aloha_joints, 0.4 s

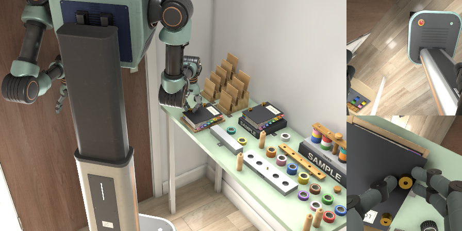R joints -5 -3 93 -3 -88 -72, 385 -220 61, -1 0 -100, 31 95 0, 19, tips 0 -18 146, 12 17 147, -12 18 146. L joints -53 1 136 0 -83 90, 140 243 138, -1 1 -100, -2 -100 -1, 126, tips 0 75 145, 12 -74 147, -12 -74 147. Torso joints 911. Base. Camera -1226 -571 1206, 78 21 -58, 25 -97 -2
[-0.927, 0.023, 2.367, 0.005, -1.446, 1.567, 1.00, 0.000, 0.075, 0.145, 0.012, -0.074, 0.147, -0.012, -0.074, 0.147, -0.087, -0.053, 1.616, -0.056, -1.535, -1.258, 0.15, 0.000, -0.018, 0.146, 0.012, 0.017, 0.147, -0.012, 0.018, 0.146, 0.911, 0.000, 0.000, 0.000]

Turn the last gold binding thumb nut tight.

[-0.927, 0.023, 2.367, 0.005, -1.446, 1.567, 1.00, 0.000, 0.075, 0.145, 0.012, -0.074, 0.147, -0.012, -0.074, 0.147, -0.081, -0.052, 1.611, -0.051, -1.535, -2.167, 0.15, 0.000, -0.018, 0.146, 0.012, 0.017, 0.147, -0.012, 0.017, 0.147, 0.911, 0.000, 0.000, 0.000]
